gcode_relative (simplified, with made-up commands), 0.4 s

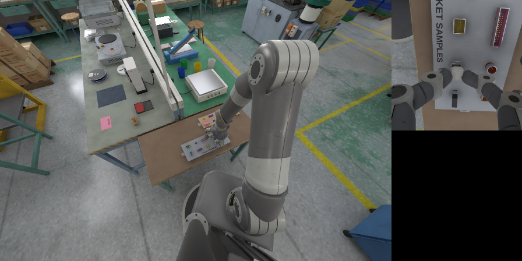R 424 179 66, 0 0 -100, 70 72 0, 12, tips 0 -19 175, 30 95 176, 0 17 177, -30 96 176. Base. Head 20 60. Camera 3 180 884, 47 17 -87, 34 -94 0

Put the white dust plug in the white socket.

G91 G1 X-0.7 Y-0.1 Z-9.2 A0.0 B0.0 C0.0 S0.0
